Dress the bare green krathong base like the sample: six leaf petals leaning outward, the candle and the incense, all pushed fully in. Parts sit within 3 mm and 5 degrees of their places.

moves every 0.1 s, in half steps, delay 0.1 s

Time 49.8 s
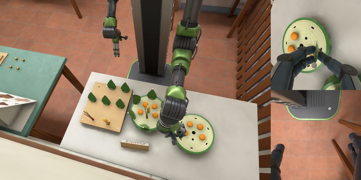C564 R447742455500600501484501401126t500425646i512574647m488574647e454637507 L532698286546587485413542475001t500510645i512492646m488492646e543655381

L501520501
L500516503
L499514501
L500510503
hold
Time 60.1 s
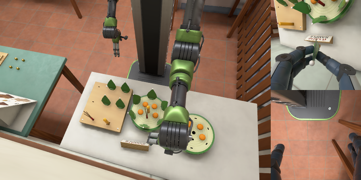C564 R447742455500600501484501401126t500425646i512574647m488574647e454637507 L503677275451586516581552474000t500507644i512490647m488491646e537636353

L651520482501534490500
L651522488504536490500
L651524491504536490500
L650528495505536488500
L647536501505536488500
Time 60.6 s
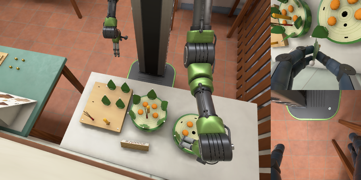C564 R447742455500600501484501401126t500425646i512574647m488574647e454637507 L539682272464588531574547452000t500507644i512490647m488491646e548634349

L642542507505536488500
L634548510504534490500
L597556509502526491500
L556562507
L520548505500506497500
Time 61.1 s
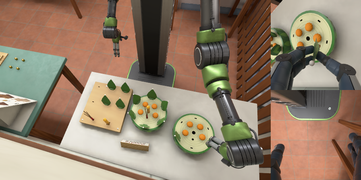C564 R447742455500600501485501401126t500425646i512574647m488574647e454637507 L566691273478589541564545438000t500507644i512490647m488491646e559631347

hold
Lt500478488i500525486m500520489
hold
hold
hold
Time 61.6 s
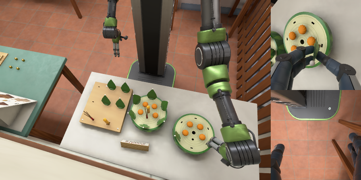C564 R447742455500600501485501401126t500425646i512574647m488574647e454637507 L569698273480589542563544436000t500507644i512490646m488492646e559631346

hold
L497498503
hold
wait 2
L497506500
L499514499501500499500
